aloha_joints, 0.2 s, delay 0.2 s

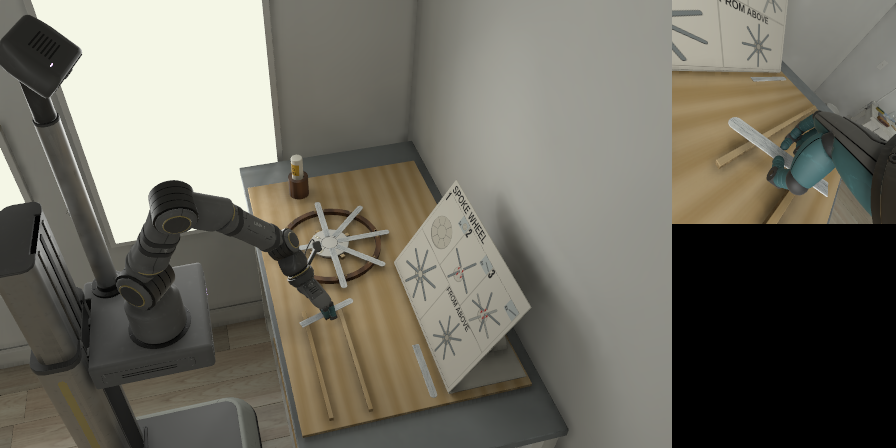R joints 36 19 41 127 -79 45 139, 461 -67 59, 20 7 -98, 34 -94 0, 5, tips 14 25 91, 15 50 92, 6 37 55. Torso joints 521. Base. Camera 262 -1071 1330, 16 71 -69, 97 -23 -2
[0.632, 0.340, 0.719, 2.222, -1.374, 0.780, 2.421, 0.07, 0.014, 0.025, 0.091, 0.015, 0.050, 0.092, 0.006, 0.037, 0.055, 0.521, 0.000, 0.000, 0.000]

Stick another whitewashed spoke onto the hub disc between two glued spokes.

[0.627, 0.196, 0.834, 2.328, -1.451, 0.486, 2.188, 0.00, 0.015, 0.032, 0.087, 0.016, 0.043, 0.089, 0.006, 0.037, 0.053, 0.520, 0.000, 0.000, 0.000]
